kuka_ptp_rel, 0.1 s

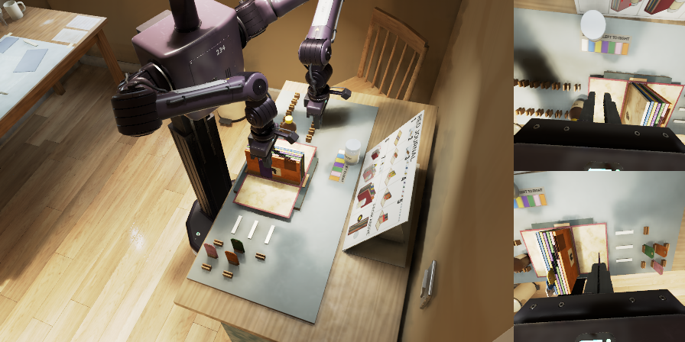R joints 125 25 -113 117 -70 24 -23, 404 -72 266, 1 -1 -100, 37 -93 1, 1. L joints 124 49 -127 128 -68 11 6, 379 200 198, 0 0 -100, 38 -93 0, 14. Torso joints 821. Base. Camera 961 -565 1185, -48 39 -79, 72 69 -10

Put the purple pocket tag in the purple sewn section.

R: PTP_REL {A1 -0.39, A2 -3.57, A3 2.39, A4 0.12, A5 0.19, A6 0.36, A7 4.41}
R: GRIP(0.0)
L: PTP_REL {A1 0.18, A2 0.04, A3 0.09, A4 0.05, A5 -0.13, A6 0.20, A7 0.02}
SET_torso({t1 -1.2})
